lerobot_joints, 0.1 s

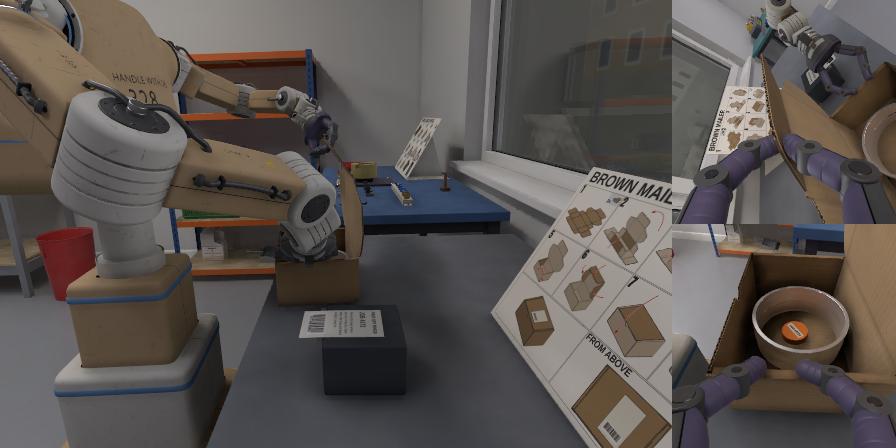R joints 52 37 -76 87 -42 19 125, 361 -60 100, -6 85 -52, 100 6 0, 23, tips 0 -22 145, 0 17 145. L joints 57 64 -64 111 -28 24 98, 410 145 292, 23 -92 -31, -62 11 -78, 0, tips 0 6 145, 0 -7 146. Torso joints 529. Base. Camera 398 -804 364, 3 97 -26, 100 -3 -3
{"right_j1.pos": 51.9, "right_j2.pos": 37.4, "right_j3.pos": -76.3, "right_j4.pos": 86.8, "right_j5.pos": -42.0, "right_j6.pos": 19.2, "right_j7.pos": 125.0, "right_grip.pos": 18, "right_thumb_x.pos": 0.0, "right_thumb_y.pos": -22.2, "right_thumb_z.pos": 145.2, "right_index_x.pos": 0.0, "right_index_y.pos": 17.0, "right_index_z.pos": 144.9, "left_j1.pos": 56.5, "left_j2.pos": 63.5, "left_j3.pos": -64.4, "left_j4.pos": 110.9, "left_j5.pos": -28.2, "left_j6.pos": 23.9, "left_j7.pos": 97.8, "left_grip.pos": 0, "left_thumb_x.pos": 0.0, "left_thumb_y.pos": 5.9, "left_thumb_z.pos": 144.8, "left_index_x.pos": 0.0, "left_index_y.pos": -7.4, "left_index_z.pos": 146.4, "t1.pos": 528.9, "forward.pos": 0.0, "left.pos": 0.0, "turn_left.pos": 0.0}

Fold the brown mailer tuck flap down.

{"right_j1.pos": 51.7, "right_j2.pos": 37.2, "right_j3.pos": -76.7, "right_j4.pos": 86.2, "right_j5.pos": -41.9, "right_j6.pos": 18.8, "right_j7.pos": 124.4, "right_grip.pos": 22, "right_thumb_x.pos": 0.0, "right_thumb_y.pos": -22.9, "right_thumb_z.pos": 145.5, "right_index_x.pos": 0.0, "right_index_y.pos": 21.5, "right_index_z.pos": 146.3, "left_j1.pos": 54.8, "left_j2.pos": 65.9, "left_j3.pos": -68.8, "left_j4.pos": 114.4, "left_j5.pos": -21.3, "left_j6.pos": 19.7, "left_j7.pos": 83.2, "left_grip.pos": 0, "left_thumb_x.pos": 0.0, "left_thumb_y.pos": -17.0, "left_thumb_z.pos": 129.9, "left_index_x.pos": 0.0, "left_index_y.pos": 30.5, "left_index_z.pos": 119.9, "t1.pos": 528.9, "forward.pos": 0.0, "left.pos": 0.0, "turn_left.pos": 0.0}
